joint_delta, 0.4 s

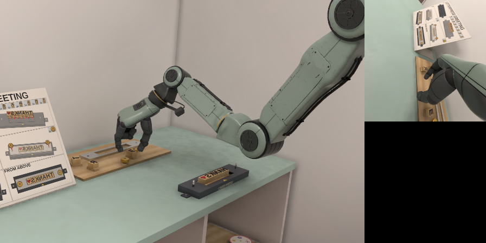R joints 6 27 85 27 -83 -65, 728 29 88, 22 -14 -97, 53 85 0, 27, tips 19 24 149, 20 88 150, 8 52 89, -13 48 79. Torso joints 647. Base. Camera -329 1104 585, 60 -76 -26, -76 -64 8

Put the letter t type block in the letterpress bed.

R500503490501506498500t500500500i500500500m500500500r500500500 B508500500
